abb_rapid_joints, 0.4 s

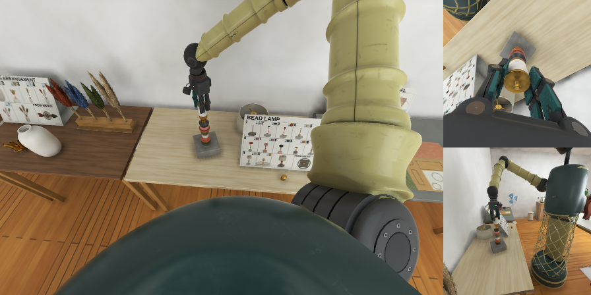R joints 128 37 29 107 114 51 -50, 719 -280 338, 0 -1 -100, 100 8 0, 40. Torso joints 820. Base. Head -30 55. Camera 113 -37 918, 50 -29 -82, -50 -87 0
MoveAbsJ [127.7,37.3,28.9,107.0,113.9,51.1,-49.5], vmax, fine, tool0;
g_MoveTo 39.7;
Set_torso [820.2];
Set_base [0.0,0.0,0.0];
Set_head [-30.0,54.9];

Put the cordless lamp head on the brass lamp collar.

MoveAbsJ [127.0,37.2,28.7,106.9,113.4,50.4,-49.2], vmax, fine, tool0;
g_MoveTo 33.2;
Set_head [-29.8,54.8];
